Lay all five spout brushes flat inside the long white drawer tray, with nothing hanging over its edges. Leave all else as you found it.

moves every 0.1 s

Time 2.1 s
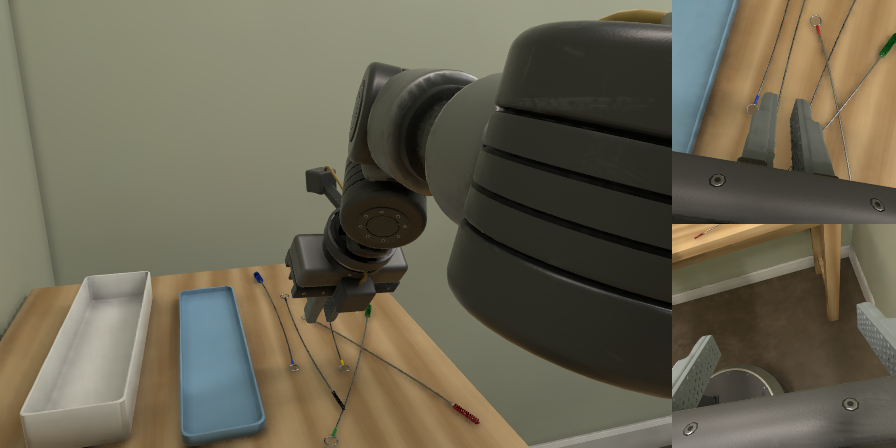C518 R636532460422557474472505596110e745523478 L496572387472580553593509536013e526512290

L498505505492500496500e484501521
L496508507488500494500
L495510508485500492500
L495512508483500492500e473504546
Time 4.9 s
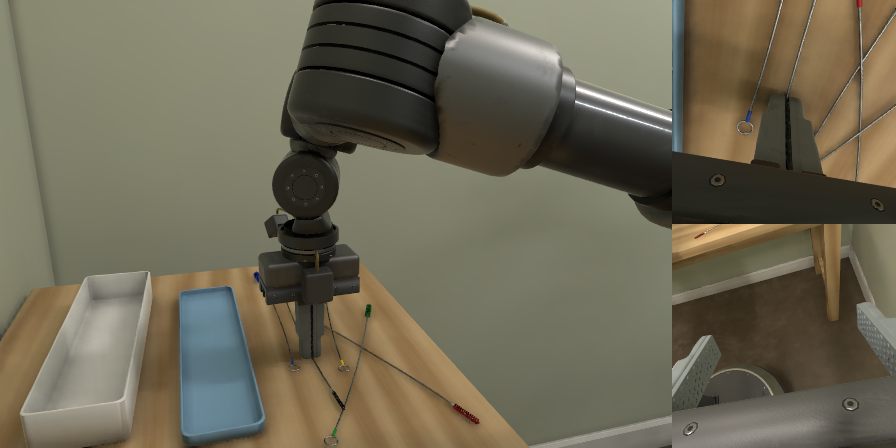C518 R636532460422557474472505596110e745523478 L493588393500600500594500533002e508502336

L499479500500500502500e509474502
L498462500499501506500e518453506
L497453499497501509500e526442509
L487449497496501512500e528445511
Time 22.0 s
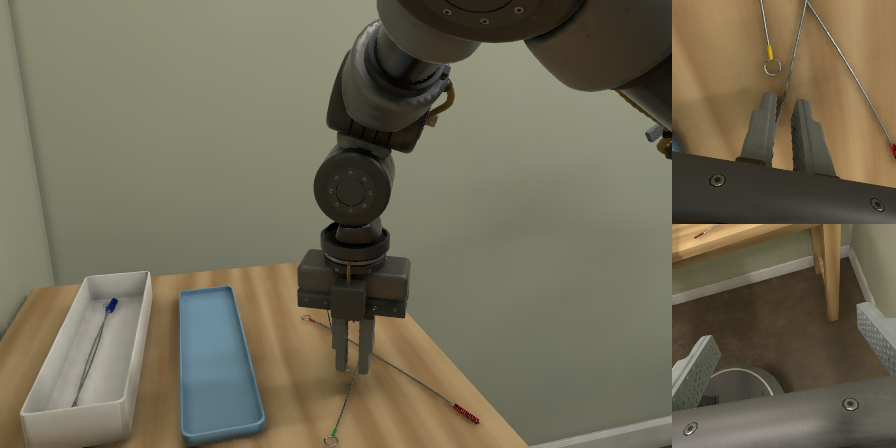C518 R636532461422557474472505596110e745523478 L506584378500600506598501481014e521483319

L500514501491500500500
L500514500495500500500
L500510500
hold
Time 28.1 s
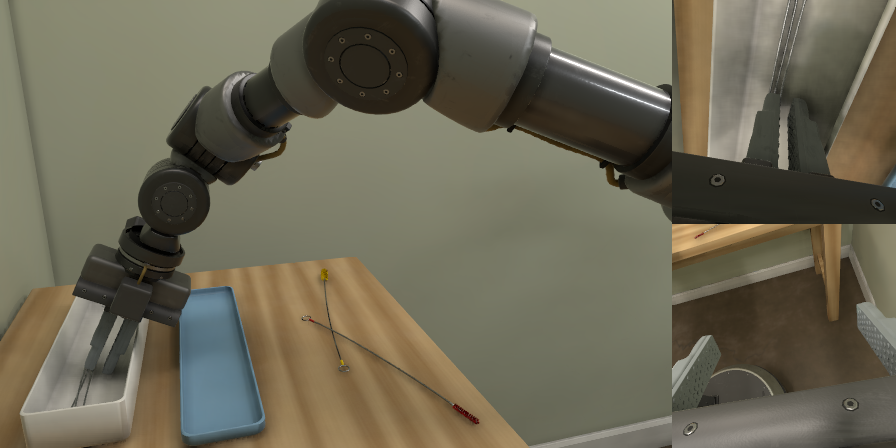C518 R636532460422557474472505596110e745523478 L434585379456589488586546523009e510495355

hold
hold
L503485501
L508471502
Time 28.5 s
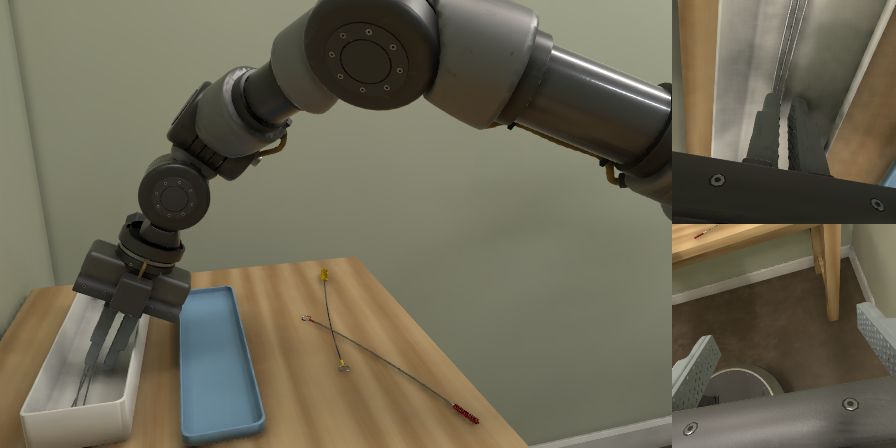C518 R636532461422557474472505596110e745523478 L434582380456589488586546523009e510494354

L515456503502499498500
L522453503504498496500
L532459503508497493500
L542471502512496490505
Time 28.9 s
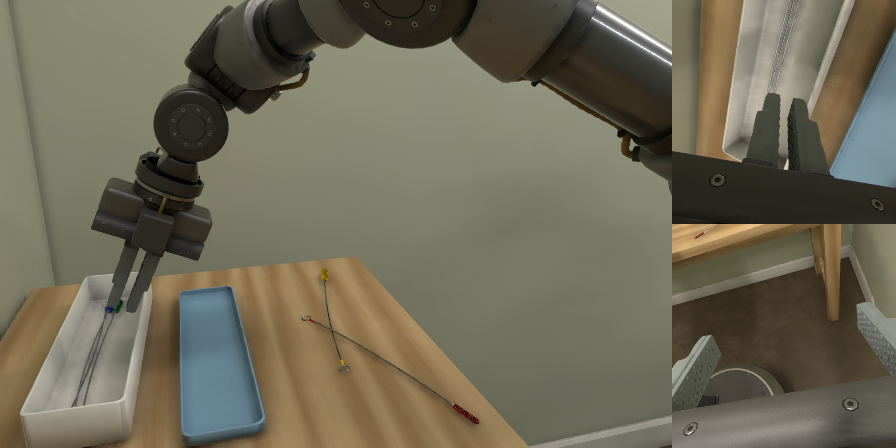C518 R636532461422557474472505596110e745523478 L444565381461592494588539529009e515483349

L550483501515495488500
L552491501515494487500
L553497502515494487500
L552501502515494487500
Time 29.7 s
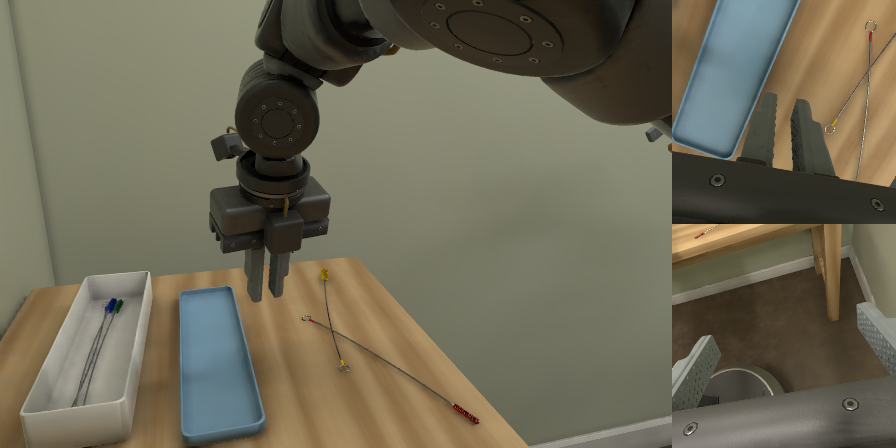C518 R636532460422557474471505596110e745523478 L481563383487595528587497548014e522488311

L553511502516495486500
L552511502515495487500
L550512502514495487500
L546511502513495488500
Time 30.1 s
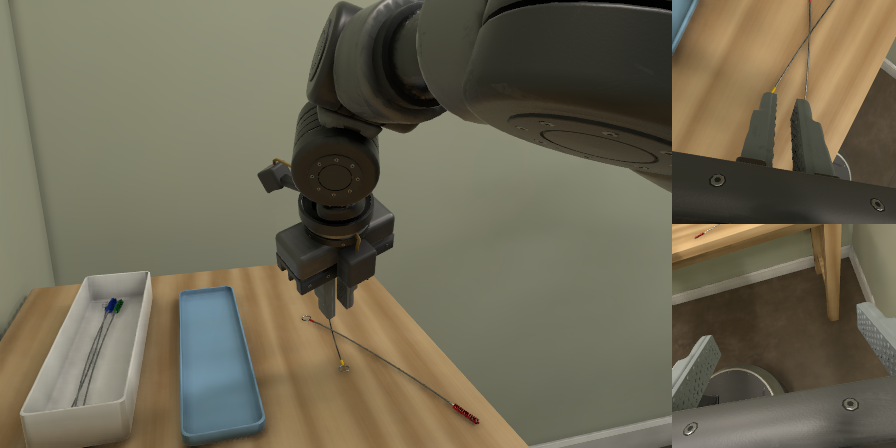C518 R636532460422557474472505596110e745523478 L503568384501588548580471552014e527497295

L539510502512496490500
L531508501510497492500
L519504501
L508501500502499498500
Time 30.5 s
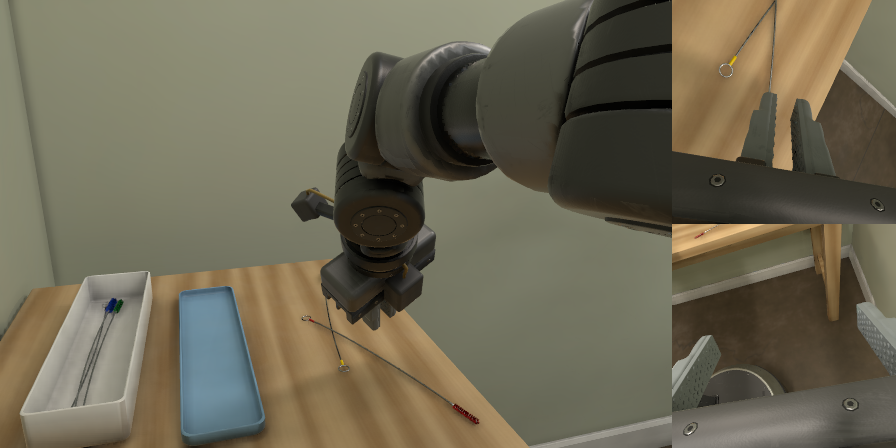C518 R636532460422557474472505596110e745523478 L513571384506582558576458551014e532502287

hold
hold
hold
L500504503495500501500
L500508506489500501500
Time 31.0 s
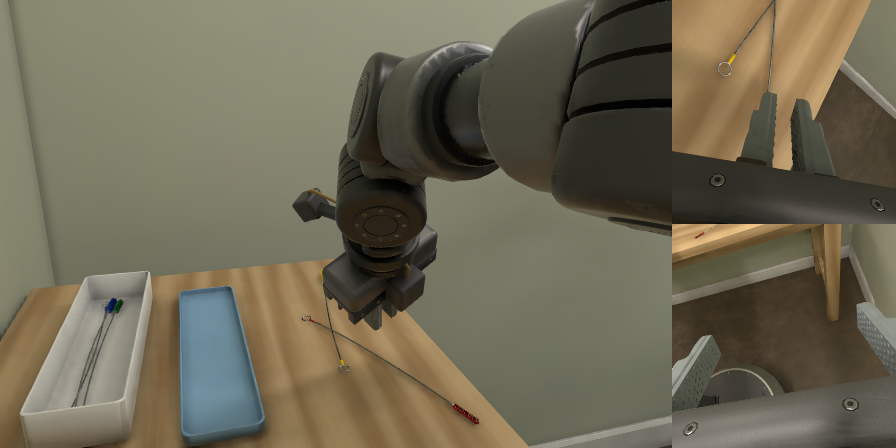C518 R636532460422557474472505596110e745523478 L513571384506582556575459552014e532502287

L501512510484501502500
L501514510481500502500
L501516509479500503500e466505551
L501517507479500503500e466513554
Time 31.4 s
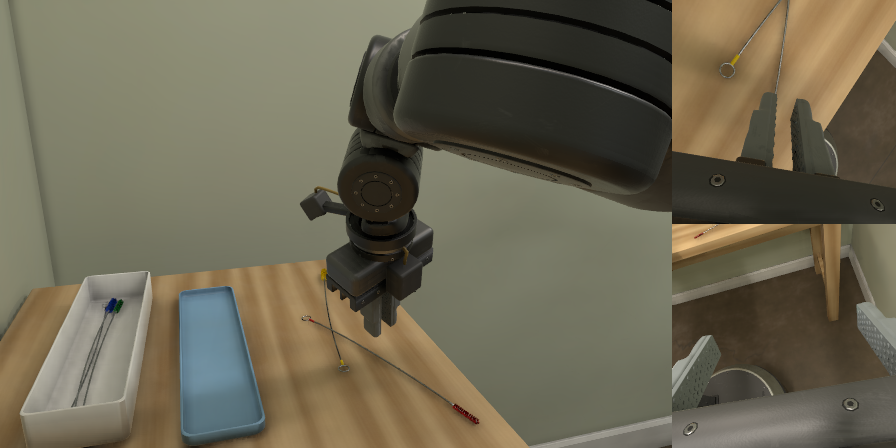C518 R636532460422557474472505596110e745523478 L514576388504594535576475560014e520500303

L500516506481500503500e472511552
L500515504482500502500e478507549
L500514502484500502500e485501545
L500513502486500502500e492490542
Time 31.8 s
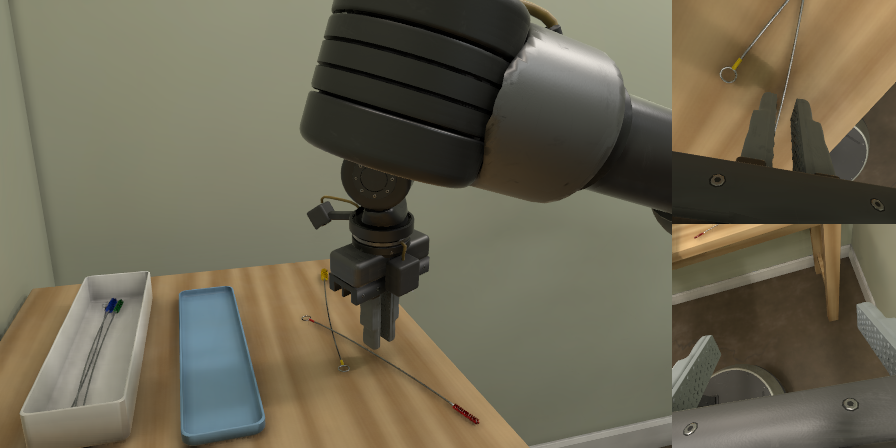C518 R636532460422557474472505596110e745523478 L514582390502599513577490563014e511503322

L500514501489500502500e498481536
L501515501493500501500e501481526
L501513501e502487515
hold
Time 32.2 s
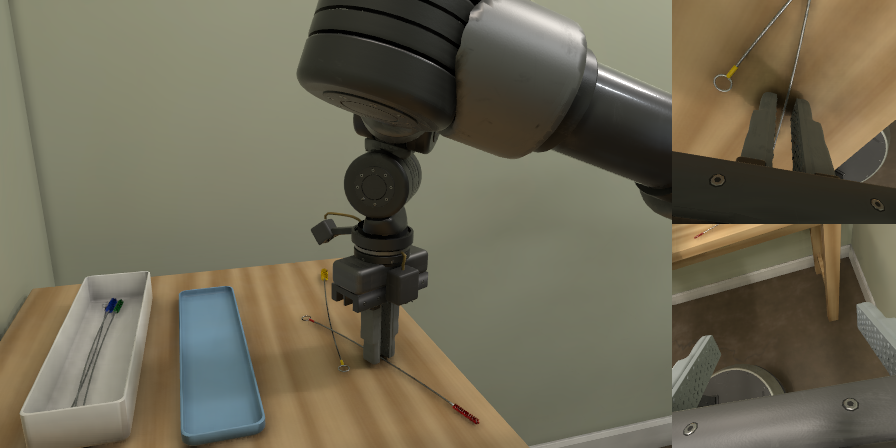C518 R636532461422557474472505596110e745523478 L514588390500600500577500564014e510497333

L500501500500500500500
L500501500500500500497
L500501500500500500496
hold
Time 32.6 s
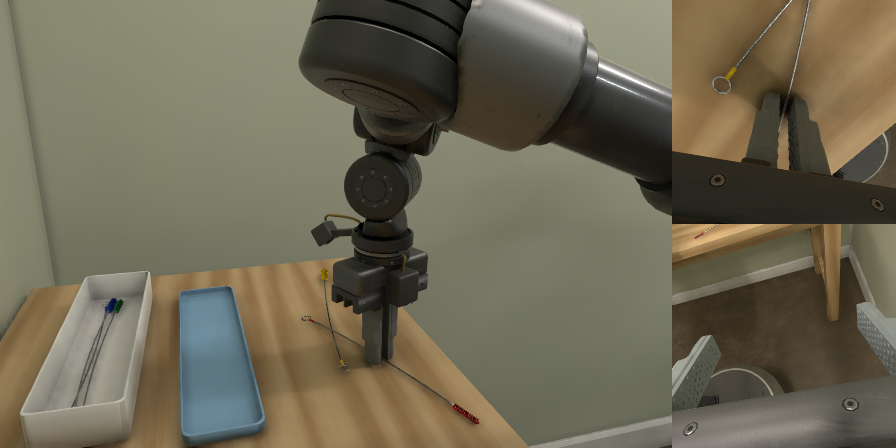C518 R636532460422557474472505596110e745523478 L514588390500600500577500564009e510496334

L500501500500500500497
hold
L500501500500500500497
hold
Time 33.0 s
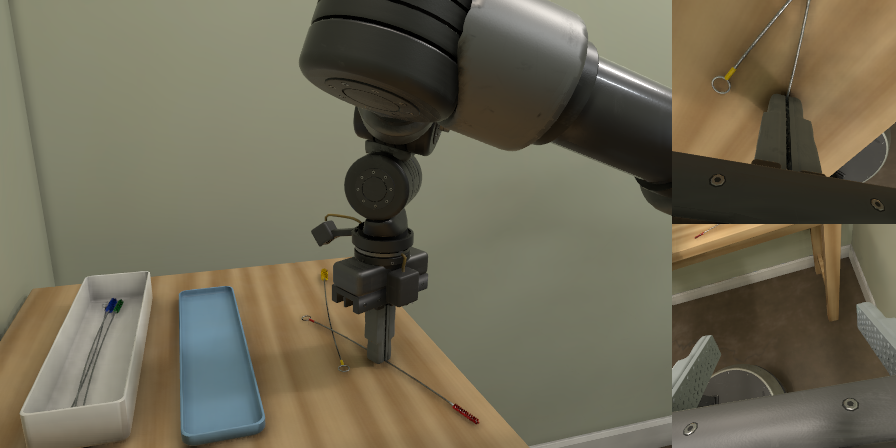C518 R636532460422557474472505596110e745523478 L514588391500600500577500564001e510496334

hold
L500491499
L499479499499501501500e510477500
L497463500498503505500e519457504
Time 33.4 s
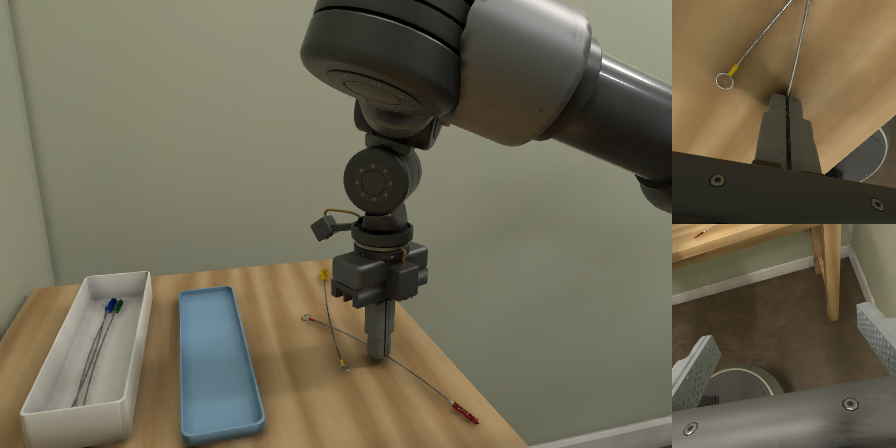C518 R636532460422557474472505596110e745523478 L514585390500600500577500564001e512493334

L492454500496506508500e524451508
L479453501495507510500e523458509
L463460501494508511500e519468512
L449471501494509512500e514477516
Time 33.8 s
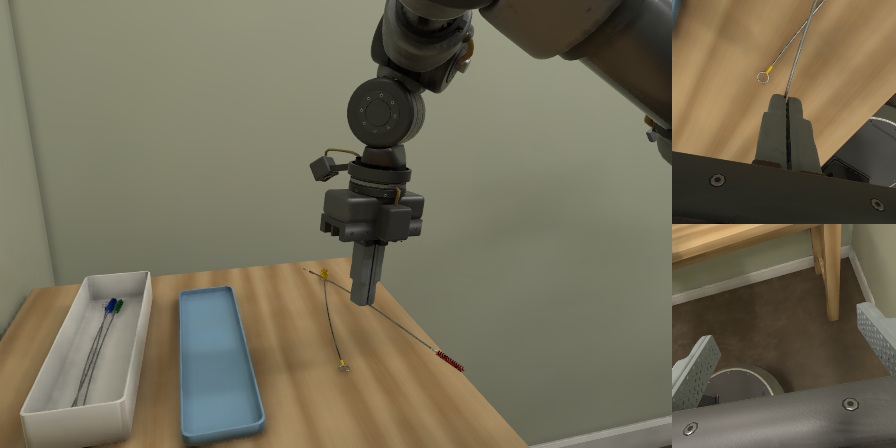C518 R636532460422557474472505596110e745523478 L506568390487599494581514556001e520476338

L443481501494509512500
L439489501494509513500
L439494501494509513500
L437498501494509513500
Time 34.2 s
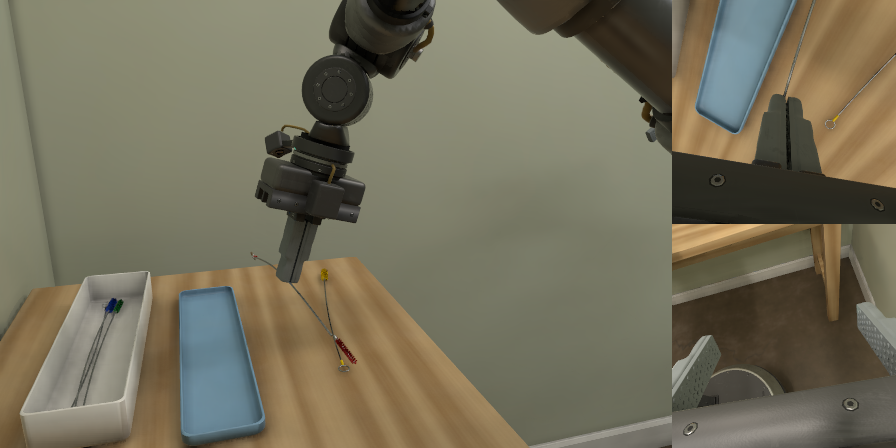C518 R636532460422557474472505596110e745523478 L483562391471595488584531544001e522473345

L437501501494509513500
L437503500494508514500
L439503501494508513500
L441502501494509513500
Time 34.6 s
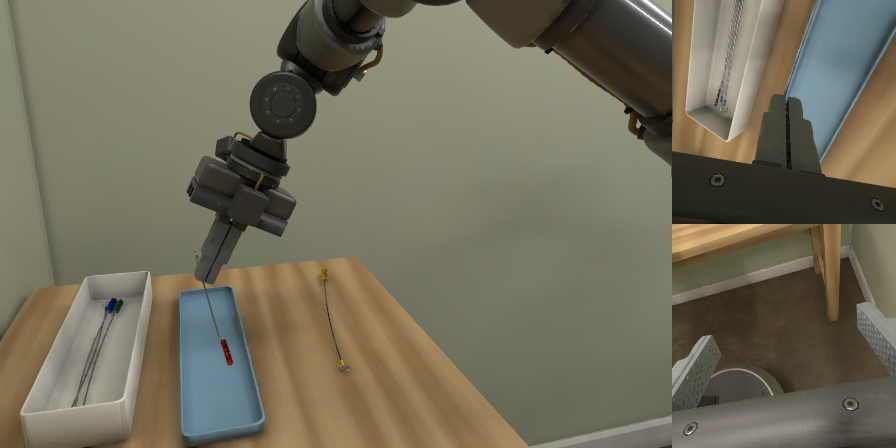C518 R636532460422557474472505596110e745523478 L459563391454588485582548531001e520476354

L443502501495508512500
L450502500496506509500
L457502500498503506500
L466502500
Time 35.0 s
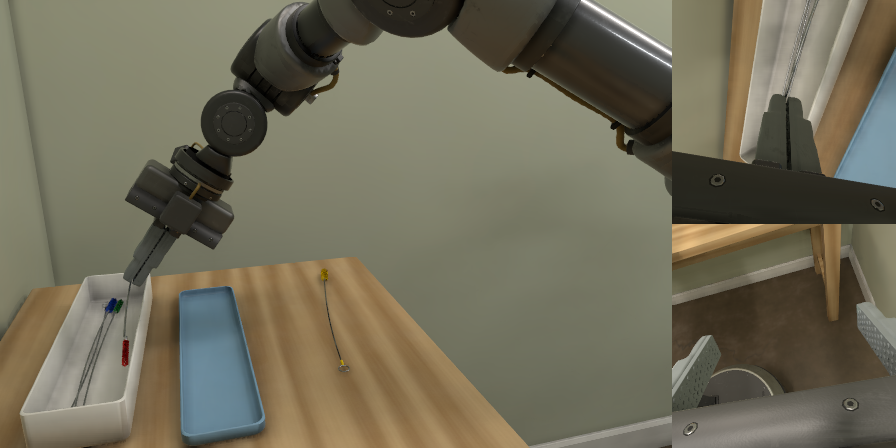C518 R636532460422557474472505596110e745523478 L439563391443581484578559521001e517482361

L474502500
L486501500
L495500500
hold
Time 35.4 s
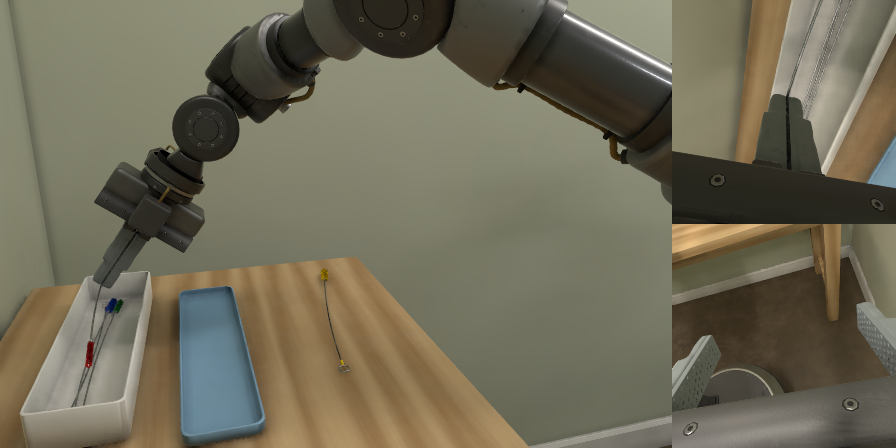C518 R636532460422557474472505596110e745523478 L432564391442580484577560521001e516485363

hold
hold
hold
L500507500501501495500
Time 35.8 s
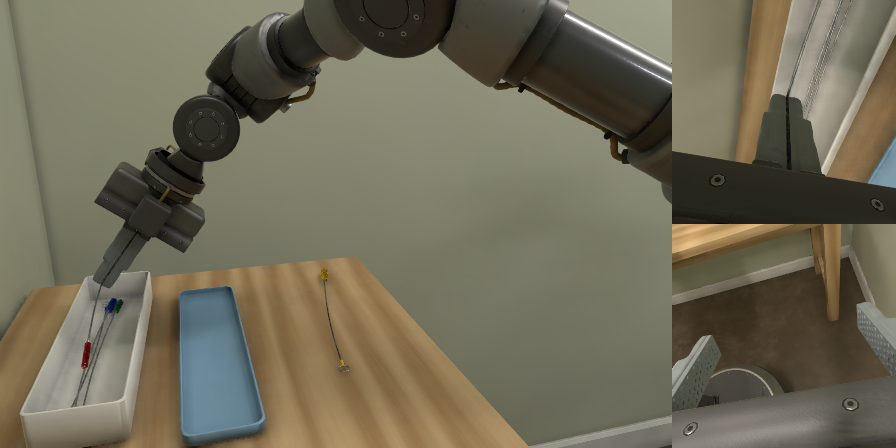C518 R636532460422557474472505596110e745523478 L432564391442580484577560521001e516485363

L500515500503501489500
L500523500504500484500
L500526500505500482500
L500526500505500481500
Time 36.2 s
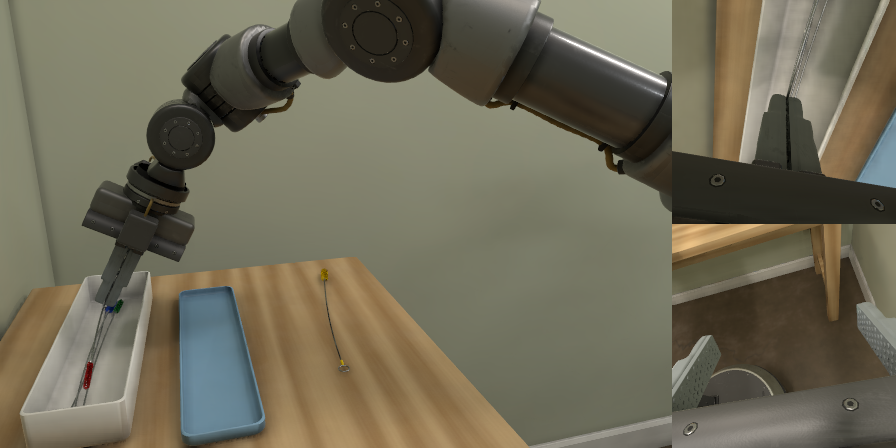C518 R636532460422557474472505596110e745523478 L433570391455588488585547523001e513491365

L500524500505500483500
L500525500503500489500
L500525500501500495500
L500520500
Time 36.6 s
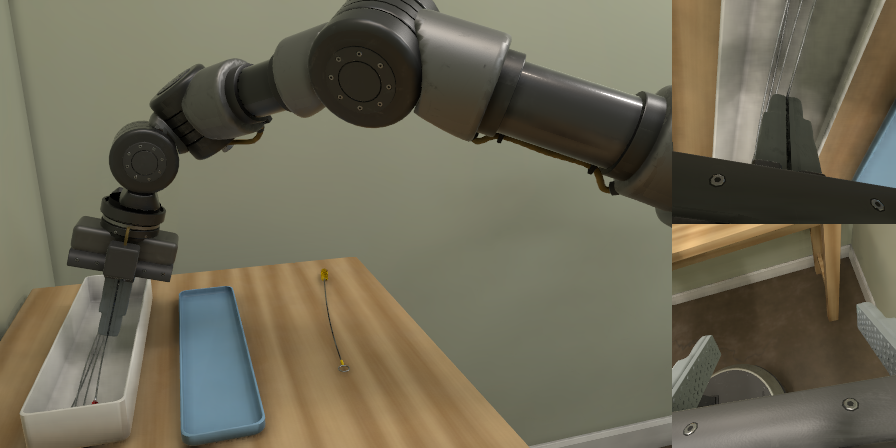C518 R636532461422557474472505596110e745523478 L432580391473596493593528525001e510501370

L501514500500500500510
L501507499500500500508
hold
hold
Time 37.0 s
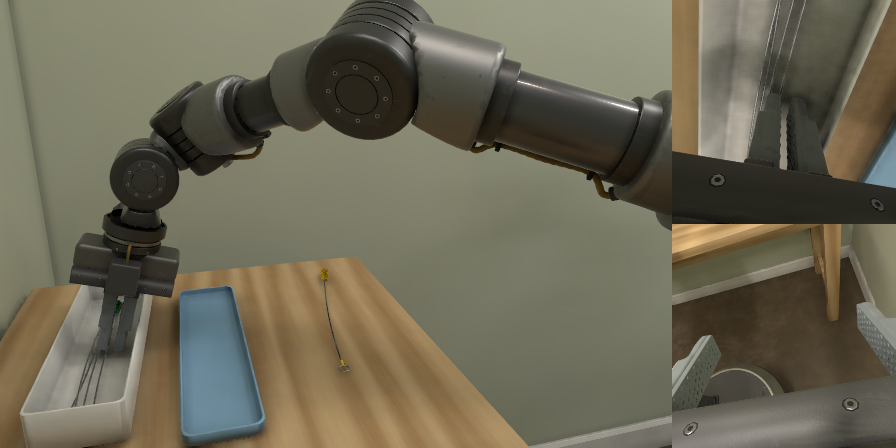C518 R636532460422557474472505596110e745523478 L433585391474596493593527525007e509503370

hold
L500500500
hold
hold
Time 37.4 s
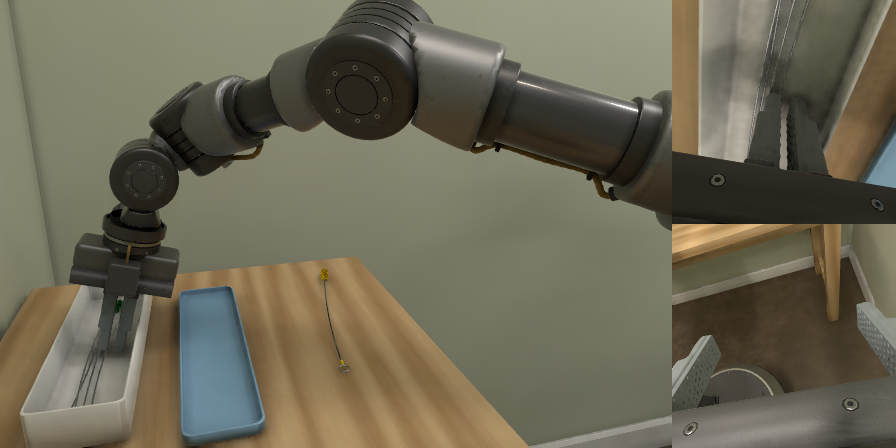C518 R636532460422557474472505596110e745523478 L433585391474596493593527525007e509503370

hold
L500497500
L502485501
L505471502
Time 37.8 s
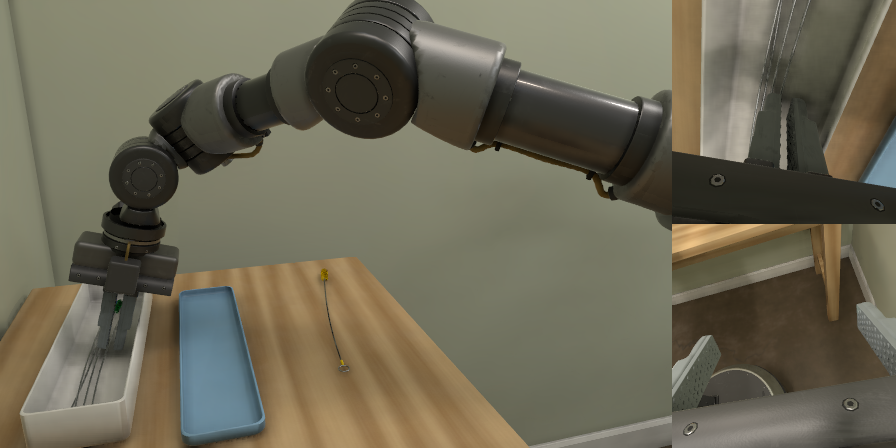C518 R636532460422557474472505596110e745523478 L433585391474596493593527525007e510502370

L510458503501501501500
L517452505503501502500
L529458509505502503500e511461465
L542469513506503505507e510466452
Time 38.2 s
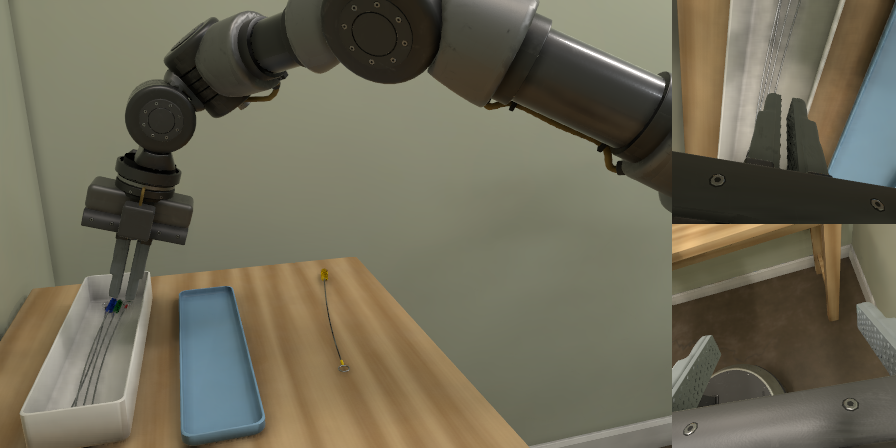C518 R636532461422557474472505596110e745523478 L439567393471596497593529524007e514488363

L550482517508505506500
L554491518508505506500
L555499519508505506500
L555503520508505506500
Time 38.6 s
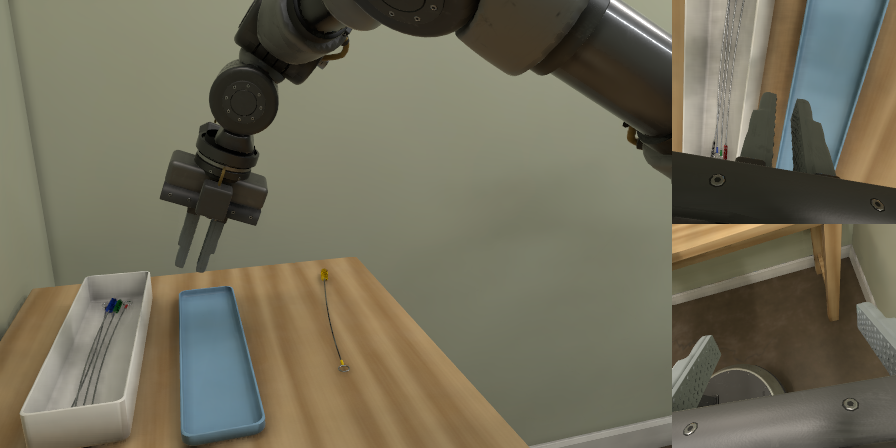C518 R636532460422557474471505596110e745523478 L459562400462592508591535522014e517481344

L556507520509505505500
L555508519509504505500
L555511519509504506500
L553512519509504506500
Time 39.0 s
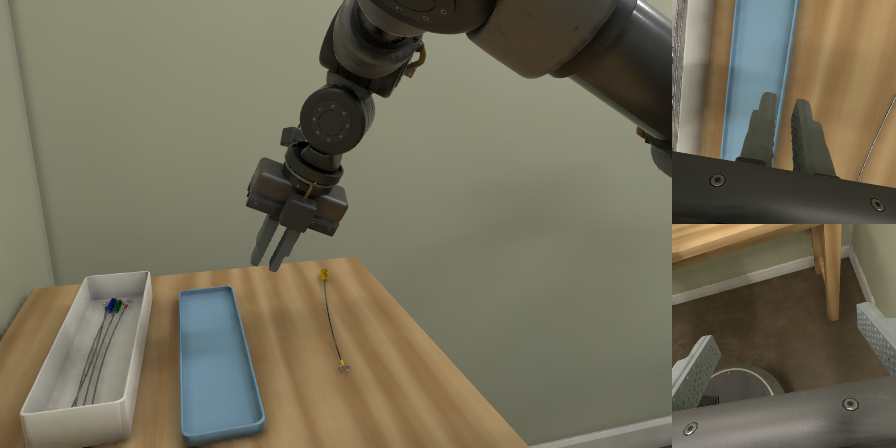C518 R636532460422557474472505596110e745523478 L480565408455587521589541521014e517481337

L551513518508505505500
L547513516507505505500
L540512514506504504500
L531509511505503503500
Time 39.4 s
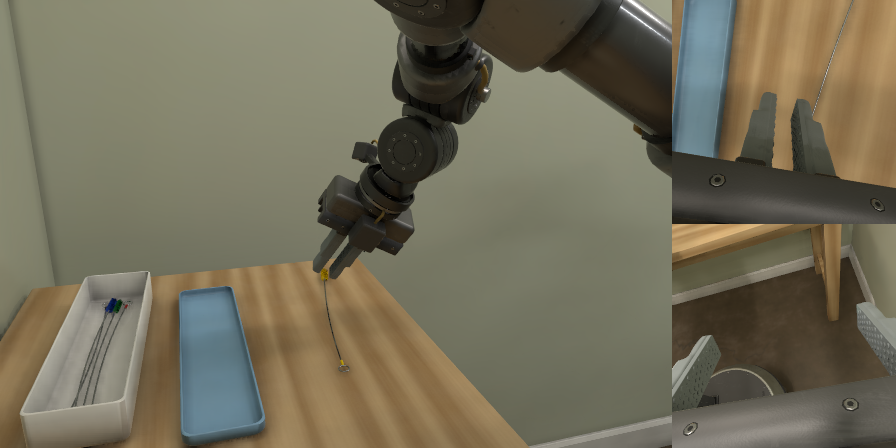C518 R636532460422557474472505596110e745523478 L497569414451581531587545520014e517480343

L518505507
L508502502502501500500
hold
hold
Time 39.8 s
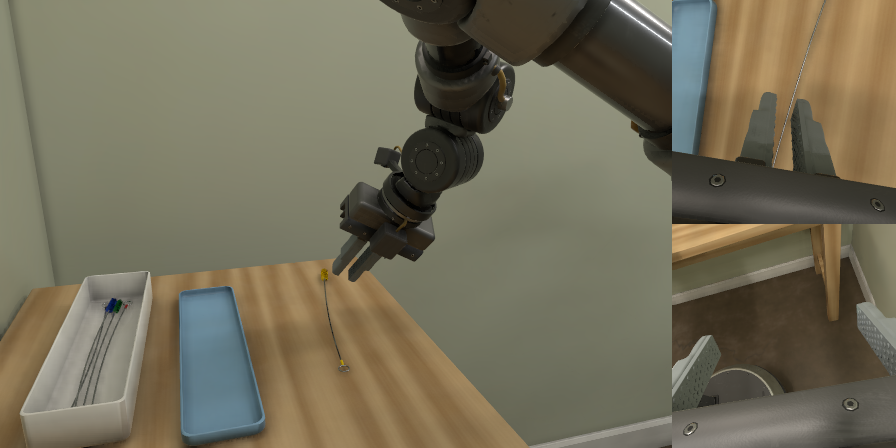C518 R636532460422557474472505596110e745523478 L503571416450579536587546520014e518479346

hold
L498503502497500496500
L495506504494500493500
L493510505491500489500
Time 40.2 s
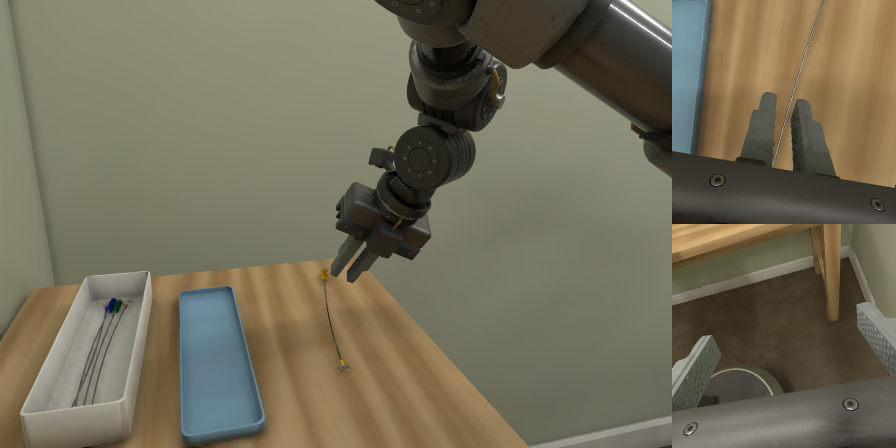C518 R636532460422557474472505596110e745523478 L502572417454582533589542518014e517480346

L492512505490500486500
L493513505489500485500
L494513504489500485500
L495514503488500485500
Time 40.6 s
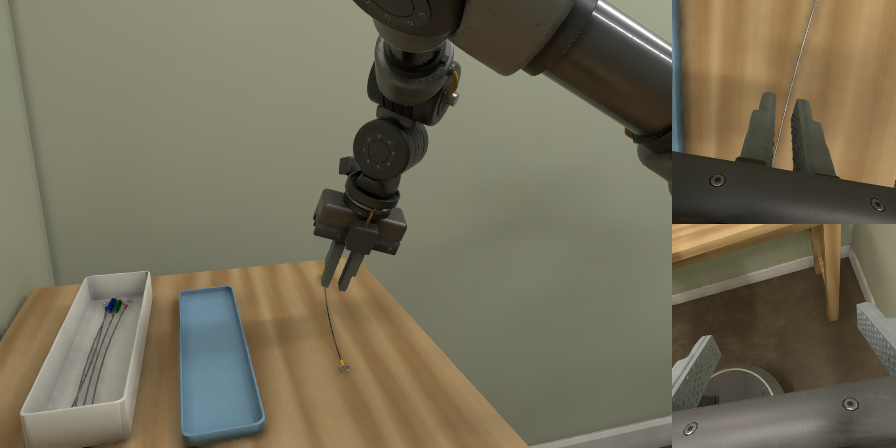C518 R636532460422557474472505596110e745523478 L499577419471593520595527513014e516482351

L496514503489500485500
L497514503490500485500
L498513502491500486500
L499512501491500488500
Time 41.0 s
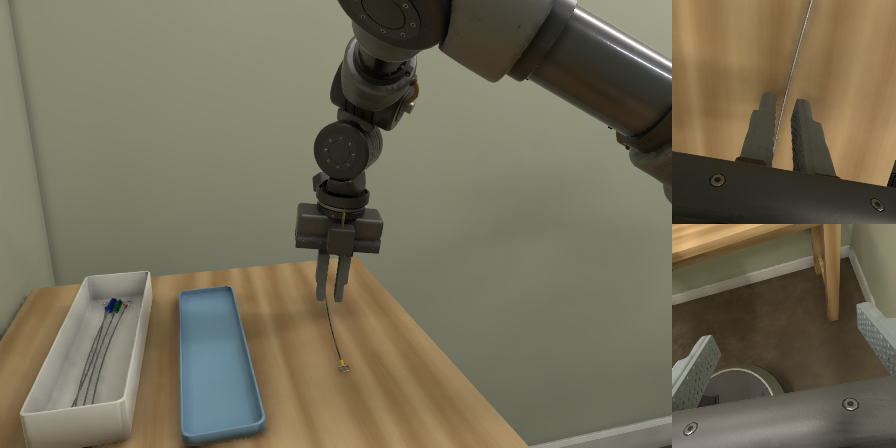C518 R636532460422557474472505596110e745523478 L498583420491599507599509511014e516484360

L499512501493500491500
L499513501496500494500
L499513500498500497500
L500509499
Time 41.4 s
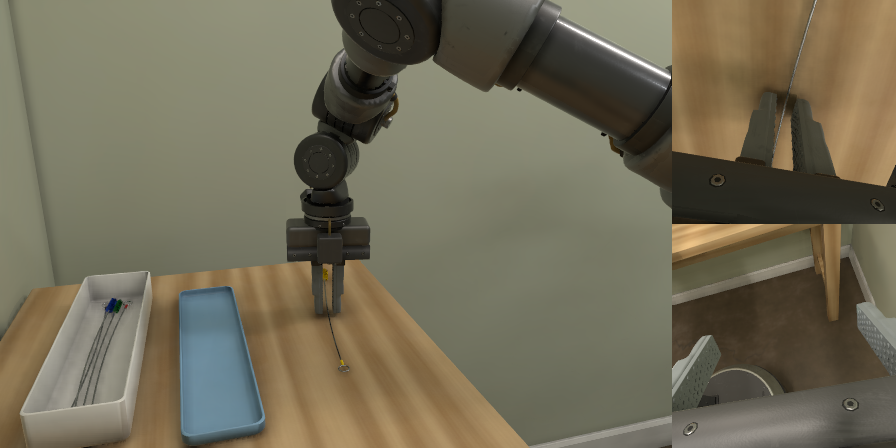C518 R636532461422557474472505596110e745523478 L498587420500600500599500511014e515486367

hold
hold
L500501500500500500497
hold
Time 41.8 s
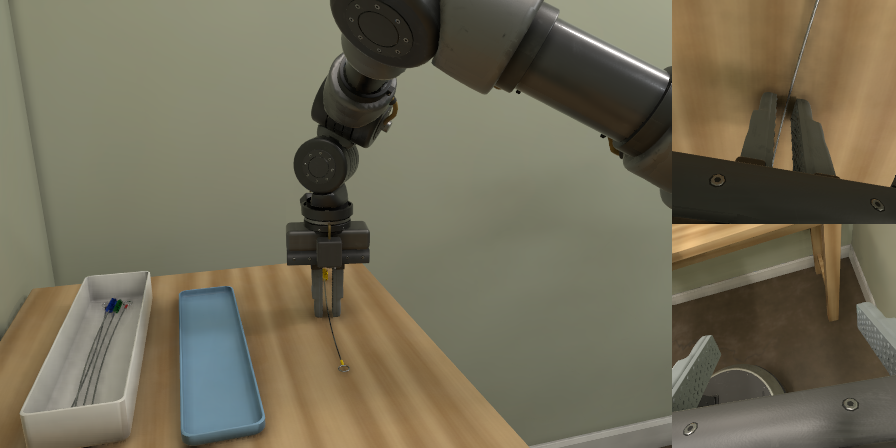C518 R636532460422557474472505596110e745523478 L498588420500600500599500511012e515487368

hold
L500501500500500500497
hold
L500501500500500500497
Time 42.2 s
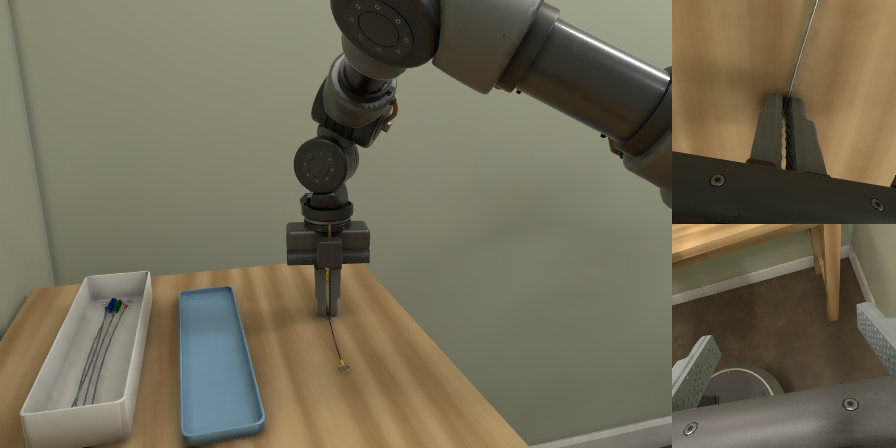C518 R636532460422557474472505596110e745523478 L498588420500600500599500511005e515487368

hold
hold
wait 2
L500490500
L499478500500499502500
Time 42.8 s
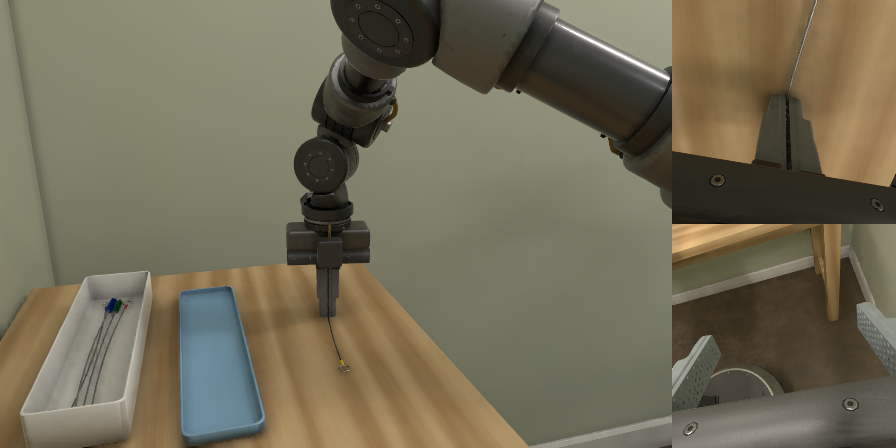C518 R636532460422557474472505596110e745523478 L498588420500600500599500511001e516486367

L496463499499498506500
L492455495498498510500
L479454490498497513500
L465460484497497514500
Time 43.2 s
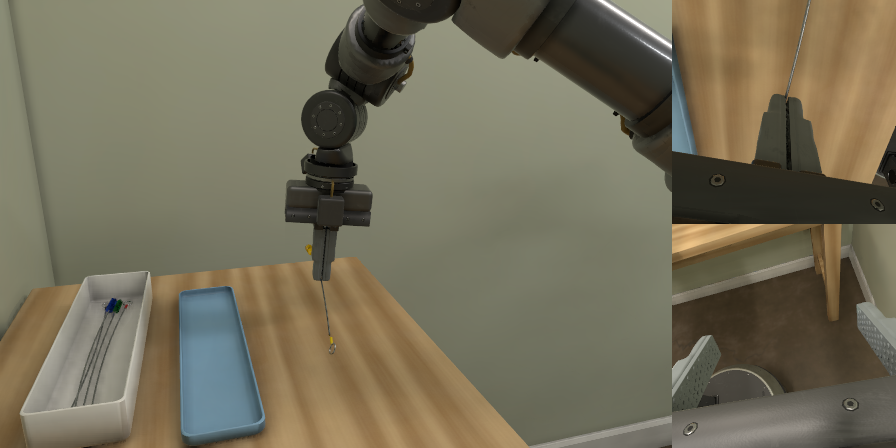C518 R636532461422557474472505596110e745523478 L494572418489599498598511513001e521477365

L452472479497496515500
L446481477497496516500
L444490476497496516500
L443495475497497516500
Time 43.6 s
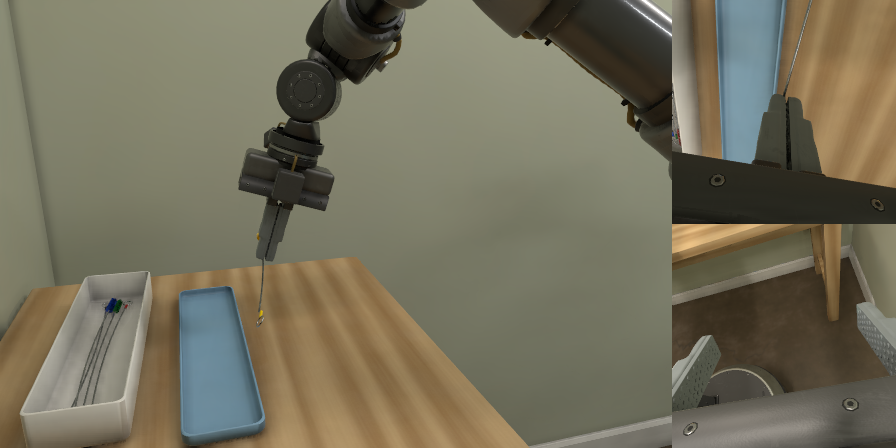C518 R636532460422557474472505596110e745523478 L477563411472596494594529517001e523473363

L443500474497497516500
L443502475497497516500
L444503476497496516500
L447502477497497515500
